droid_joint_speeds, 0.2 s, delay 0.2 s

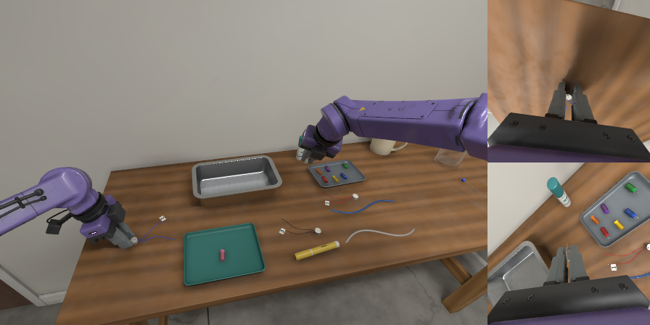R joints 139 36 25 87 108 49 42, 654 -318 120, 47 1 -88, -41 -88 -23, 11. L joints 98 52 76 93 -49 -86 -28, 542 212 16, 0 -26 -97, 100 -1 1, 16. Torso joints 679. Base. Head -11 39. Camera 134 -17 557, 76 -15 -63, -20 -98 0

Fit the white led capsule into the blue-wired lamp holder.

[-0.15, -0.24, 0.30, -0.08, 0.33, 0.31, 0.49, 0.94, 0.00, 0.00, 0.00, 0.00, 0.00, 0.00, 0.00, 0.88, 0.000, 0.000, 0.000, 0.00, 0.00, 0.00]
